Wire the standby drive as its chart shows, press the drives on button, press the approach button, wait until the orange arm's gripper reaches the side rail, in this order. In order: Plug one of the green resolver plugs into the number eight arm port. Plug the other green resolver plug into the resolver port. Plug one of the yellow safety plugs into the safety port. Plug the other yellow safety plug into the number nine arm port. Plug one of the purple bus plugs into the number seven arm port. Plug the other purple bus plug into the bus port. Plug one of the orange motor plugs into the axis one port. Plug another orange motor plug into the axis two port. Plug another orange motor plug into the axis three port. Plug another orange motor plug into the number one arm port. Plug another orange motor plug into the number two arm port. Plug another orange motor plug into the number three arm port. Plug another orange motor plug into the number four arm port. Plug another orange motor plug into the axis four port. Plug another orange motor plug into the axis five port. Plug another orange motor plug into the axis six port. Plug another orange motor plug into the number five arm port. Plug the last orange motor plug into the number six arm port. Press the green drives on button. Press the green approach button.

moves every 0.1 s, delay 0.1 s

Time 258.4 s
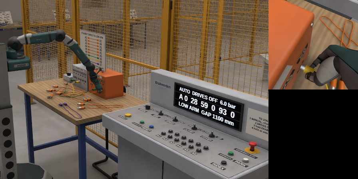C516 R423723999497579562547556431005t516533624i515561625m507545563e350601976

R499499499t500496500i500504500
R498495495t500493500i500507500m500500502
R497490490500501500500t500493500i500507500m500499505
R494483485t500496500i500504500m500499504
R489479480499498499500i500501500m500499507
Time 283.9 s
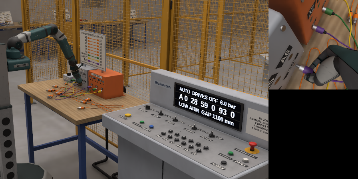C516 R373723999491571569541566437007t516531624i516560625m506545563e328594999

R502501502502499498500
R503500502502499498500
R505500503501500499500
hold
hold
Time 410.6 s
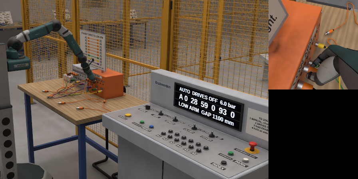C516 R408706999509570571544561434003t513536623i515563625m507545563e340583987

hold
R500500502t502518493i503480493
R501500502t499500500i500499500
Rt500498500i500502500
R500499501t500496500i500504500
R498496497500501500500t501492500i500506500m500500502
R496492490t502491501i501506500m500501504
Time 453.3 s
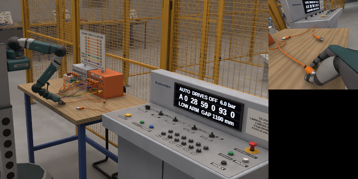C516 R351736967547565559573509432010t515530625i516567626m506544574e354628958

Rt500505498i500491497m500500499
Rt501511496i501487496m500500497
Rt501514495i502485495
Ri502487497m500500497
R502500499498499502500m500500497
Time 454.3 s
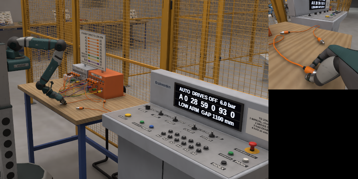C516 R357736962534580550578506437007t515532624i516563625m507544567e355617954

R520497484486491506500i500494498m500501498
R520498484487491504500t500505499i500494499
R518499485489492503500
R515499488492494503500
R509499492495496502500i501495498
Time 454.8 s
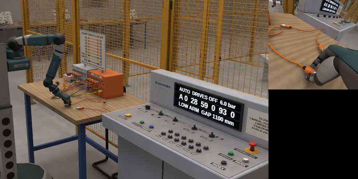C516 R366735954519592533586501449007t515532624i515563626m507545564e354604947

Rm500500501
hold
hold
hold
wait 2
R500501500
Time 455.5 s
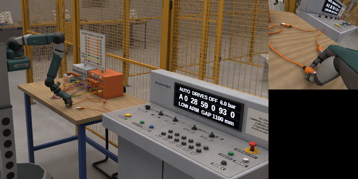C516 R368735952517593531587500451007t515532624i516563625m507545565e354602945

R499501500
hold
R500500500
hold
Rt500504499i500496499
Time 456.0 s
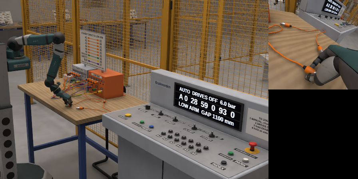C516 R368736952517593531587500451007t515532624i516563625m507545565e354602945

R500499500t500501500i500499500
Rt500499500i500501500
Rt500497500i500503500
R500498500t500495500i500505500
R500492500i500504500
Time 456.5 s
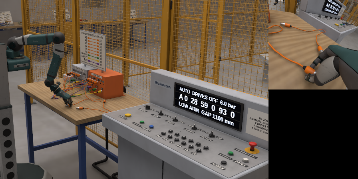C516 R368735952517593531587500451010t515530624i515564625m507545565e354602945

R501485501498498501500t500496500i500502500m500499503
R504483504491487509500m500499505
R506484507483474518500t501499500m500500506
R508489509480465523500m500500502
R508495510481460524500m499500502
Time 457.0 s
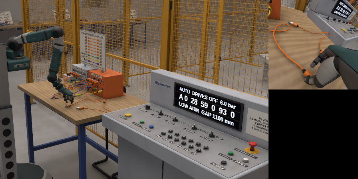C516 R368729953500598520595507469016t515525624i515568625m507544570e351588948

R508498511484457524500m499499503
R508499511487456524500
R507500511490455524500m500500502
R505501511493454524500m500501501
R504501511496454523500
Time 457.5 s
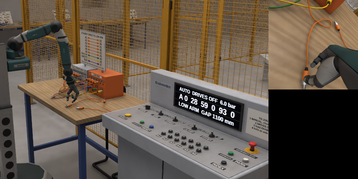C516 R371727957460588473580548537015t515525624i516568625m506543573e348582955

R504501510499454523500
R504500509502455524500
R503500508505456525500
R502500506509457526500
R502500506512458527500
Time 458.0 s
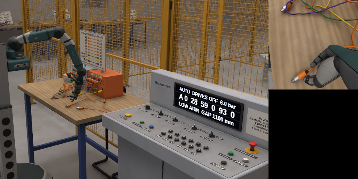C516 R373727960465570438500566575016t515525624i516568625m506544574e352595964

R503499506515460528500
R503499506518462529500
R503499505521465530500
R503499505522470529500
R501500504514482519500
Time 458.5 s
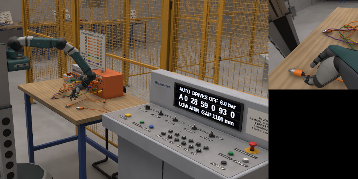C516 R375726963475575439421521558016t515525624i516568625m506544574e353618968

R499501503505494507500
hold
hold
R494505489498504500500
R488511478497507501500
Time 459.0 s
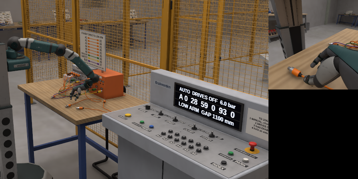C516 R375726965471578445411500546016t515525624i516568625m506544574e352629969

R488515477498507501500
R490517482499505501500
R493517490499503500500
R496514495
R498508498500500500500
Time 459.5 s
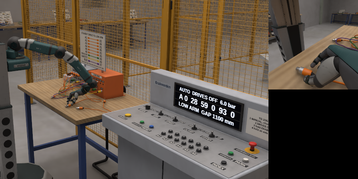C516 R369734955464576446416500555016t515525624i516568625m506544574e352633962

hold
hold
Rt499505500i499495500
R500501500500500500500
Rt499505500i500495500
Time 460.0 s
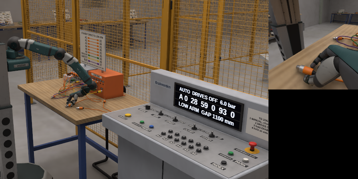C516 R369736955464576446417500555013t516527625i515566625m506544574e352635962

Rt499505500i500494500
Rt500505500i501494500
R500499500t499505500i501494500
R500491500t500506498i501494498
R501480501498501499500t501515495i502485494m500500497
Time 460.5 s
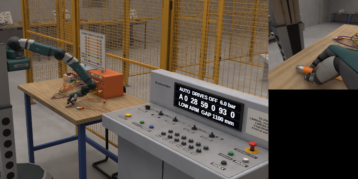C516 R369736955464576446417500555007t515531625i516562626m506544574e352635962

R503471505490507494500i502485494
R506467509481515488500t501514496i502487496m500500497
R508470512475522484500t502516495i503485495m500500497
R509476514473527482500t502518494i503483494m500500497
R510480515474530481500t502521492i503480492m500500497
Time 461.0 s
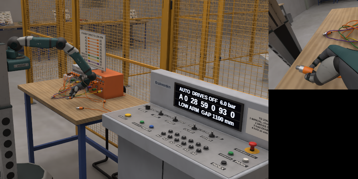C516 R372720959462565434436534569006t516532624i516561626m506544570e354615965

R509482516475532481500t502523491i503477490m500500497
R506486519477534481500t503525490i505475489m500500497
R504491522479535480500m500500497
R502493524482537480500m500500497
R500493524484538481500m500500497
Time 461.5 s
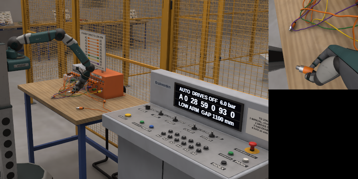C516 R374712971441553439502577564005t516532624i515561625m506544566e351598969

R500493524487539481500
R500493524490540481500
R499492523492541482500
R498492523495542483500
R498493523498542483500
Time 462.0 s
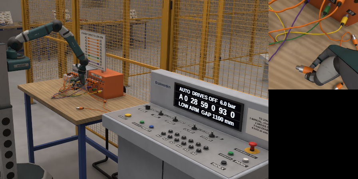C516 R373709986429567478563575520005t516533624i515561625m506544563e345582973

R497493524501542484500
R495493525503543485500
R494493525506543486500
R494493526510542487500t502518494i503482493m500501499
R494494527513542488500t502510497i502489496
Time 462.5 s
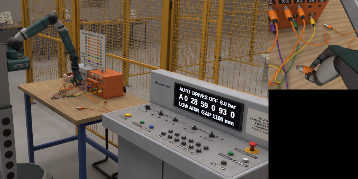C516 R372706999455583532576555464005t516533624i515561625m506544563e336569977

R493495532516540489500
R491495539519537492500i502488496
R489496548518527495500t501512497i502487496
R488496555515517497500t501511497i502488496
R487496558514511499500t501512496i502487496
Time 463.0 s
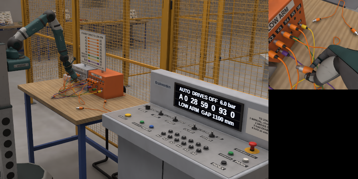C516 R369703999500571571552560440006t516532624i515561625m506545562e329565987

R487497559514509500500t501515495i502484495
R487498559514509501500t501518494i503482493
R488499559513508502500t502520493i504479492
R495505551511507502500t502522492i504477491
R503512541508506502500t503525490i505475489
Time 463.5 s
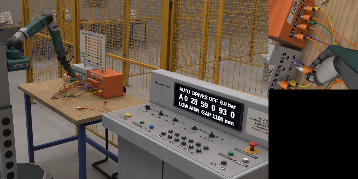C516 R364701999513551585541575448006t516532624i516561625m506545562e321570999

R509516527504503501500i504475489
R511515515
R507509506t503524491
hold
Rt503521492i502477490
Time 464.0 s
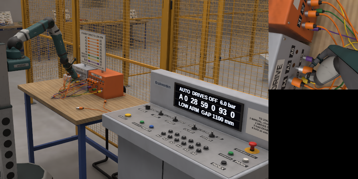C516 R368707999516547587538578451005t516533624i518561626m506545562e322581999

Rt502513496i500485494
Rt502510497i499488496
hold
R501499500499502502500
R504499502496504506500i501488496
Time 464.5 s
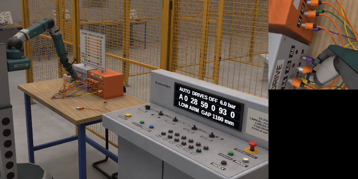C516 R368707999516547587538578451006t516532624i516561625m506545562e322581999

R505498503495504507500
R503499501497503504500t502512497i502487496
R501499500t502511497i502488496
hold
R500500500500500500500t501511497
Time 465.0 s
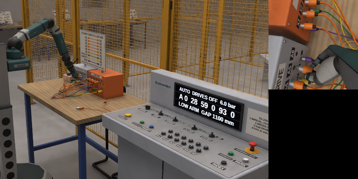C516 R369707999516552584529578445006t517532624i516561625m506545562e322580999

R500500500501499499500
R500500499503496494500
R500500499504495492500
R500500499503497495500
R500500500501499498500
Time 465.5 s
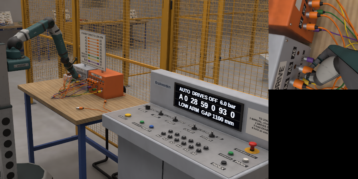C516 R369707999516548586538578450007t517532624i516561625m506545562e322581999

hold
hold
R501500501500499499500
R502500502
R503500502
R504499503
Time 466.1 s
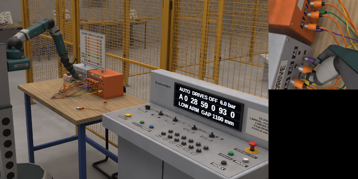C516 R370707999515547587540577451007t517532624i516561625m506545562e322581999

R503499502
hold
hold
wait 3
R501499501
hold
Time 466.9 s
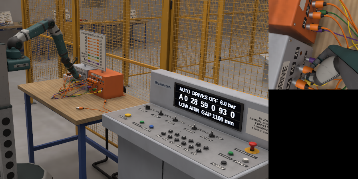C516 R371707999515547587540577451007t517532624i516561625m506545562e322582999

Rt500513497i502487496
Rt500515495i502484494
Rt501518494i503482493
R501500501t502527489i505473488m500500501
R503500503t503534484i507466482
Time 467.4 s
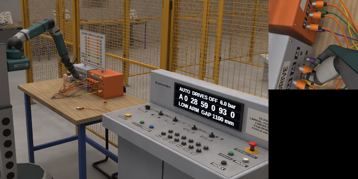C516 R371707999515547587540577451006t517532624i515561625m506545562e322581999

R505499504t504535483i508465481
R506498506
R507498507
R507498507i508464480
R509498508
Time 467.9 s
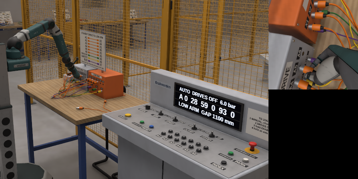C516 R372706999515548587540577450005t516534624i515561625m506545563e323582999

R510499509
R510498509t504534483i507464481
R508498507501499498500
R506497506
R503498504501500499500
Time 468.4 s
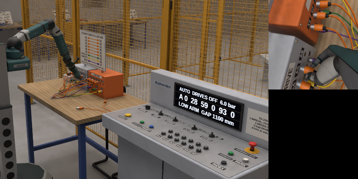C516 R374707999515548586540577450004t514534624i515562625m506545563e323583999

R500498502
R498498499
R498499499501500499500
R499499499
hold
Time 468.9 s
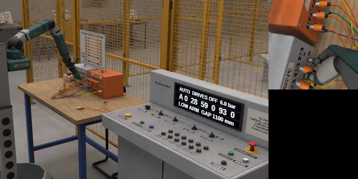C516 R373707999515547587540577451004t516534624i516562626m506545563e323582999

hold
R500499500t502527489i505471487
R500499501t500509497i501490497
R500499501t500499500i500501500
R500499500t500497500i500503500
R498497495t500495500i500504500
R495494488t500492500i500506499m500498503
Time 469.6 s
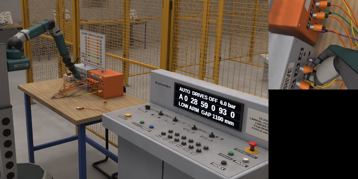C516 R373706999515547587541577451008t516532624i515565626m506545563e323582999

R490488480499500499500m500499503
R488484472498497498500t500496501i500502500m500499507
R492484464494491493500t500499500m500500506
R499487457491486490500m500500506
R512496453490487489500i500499500m500500505
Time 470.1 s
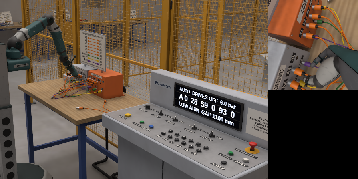C516 R369700999513550586548573451017t515525624i515570625m506544569e322573999

R524505451489489489500m500500502
R530510450489491490500m500500502
R531511449488491490500
R531510449488491491500
R530510449488492491500
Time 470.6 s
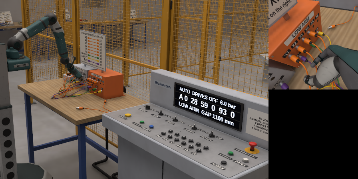C516 R380702999507565576571550450016t516525624i515569626m506543574e332572990

R531510449487492492500
R532510449486491493500
R531510448486491493500
R531510448486491493500
R530510449485490494500
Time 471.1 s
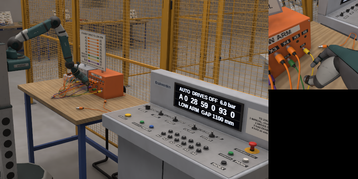C516 R397709999506581558585527454016t516525624i515569626m506543574e342576975

R530510449484489495500
R531513450484488495500
R532517455483487495500
R535526469484485496500
R539531484486485497500
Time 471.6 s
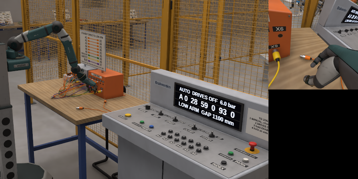C516 R413716977505594533595506469016t516525624i515569626m506543574e349585961

R548522494491490498500
R552508498
R534500499
R511499500500500499500
R501499500
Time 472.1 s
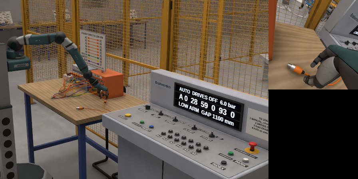C516 R436726972503598520599501483016t516525624i515569626m506543574e354603959

hold
R501501502500499500500
R503506511497494500500
R505511520494489500500
R505515520494490501500
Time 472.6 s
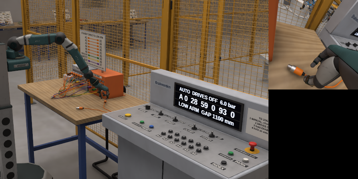C516 R437726974503598518599500487016t516525624i515569626m506543574e354605960

R503517514497494501500
R501516508499497500500
R500512505
R499507503
R500502501
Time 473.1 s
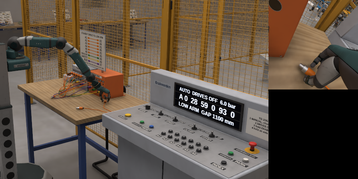C516 R438735981500599512600500498016t516525624i515569626m506543574e354615963

hold
hold
Rt500504501i500495500
R500501500
Ri500494500
Rt499505500i500494500
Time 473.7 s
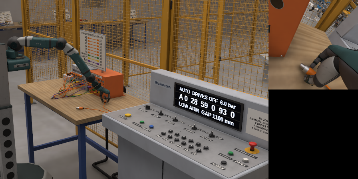C516 R438735981500599512600500498012t516527625i515566626m506543574e354615963

Rt499506500i500494500
R500500500501502500500t500506500i501494500
R501500498508510499500t501504499i501496499
R502500497515519498500t501508497i501492497m500500498
R501501496518522496500t501512496i501489496m500500497
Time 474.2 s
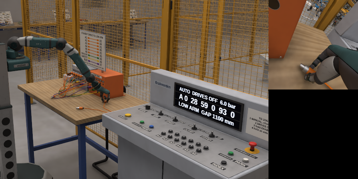C516 R438735981502598517600500491007t515531626i516562626m506543574e354615963

R501501496519522494500
R500501496520521492500m500500497
R500502496520520491500t502511497m500500497
R499503496521518489500m500500497
R499504496520515488500
